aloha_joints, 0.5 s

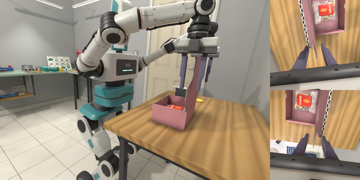R joints 122 14 -111 50 -59 101 -58, 566 -152 1002, 0 0 -100, 100 3 0, 45. L joints 122 12 -109 51 -59 101 -52, 560 127 1001, 0 0 -100, -100 -3 0, 45. Torso joints 211. Base. Camera 663 -648 1090, -55 80 -24, 81 58 5
[2.129, 0.211, -1.907, 0.887, -1.024, 1.759, -0.908, 0.35, 2.134, 0.248, -1.933, 0.875, -1.021, 1.762, -1.018, 0.36, 0.211, 0.000, 0.000, 0.000]

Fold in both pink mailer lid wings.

[2.126, 0.208, -1.907, 0.878, -1.022, 1.765, -0.913, 0.00, 2.132, 0.242, -1.935, 0.866, -1.023, 1.770, -1.020, 0.00, 0.211, 0.000, 0.000, 0.000]
